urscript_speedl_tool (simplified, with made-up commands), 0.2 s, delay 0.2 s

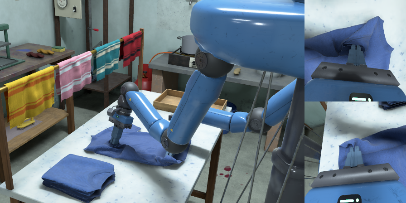R 100 732 1159, -32 60 -73, -92 0 40, 3. L -125 721 1250, -25 94 -22, -71 -2 70, 3. Base. Camera 759, 2 39 92, 100 -5 0

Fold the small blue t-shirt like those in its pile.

right: speedl(in_tool([0.000, 0.000, 0.000, 0.00, 0.00, 0.00]), a=5)
right: rq_move(254)
left: speedl(in_tool([0.007, -0.001, 0.002, -0.02, 0.01, -0.01]), a=5)
left: rq_move(254)
set_base([0.000, 0.000, 0.00])
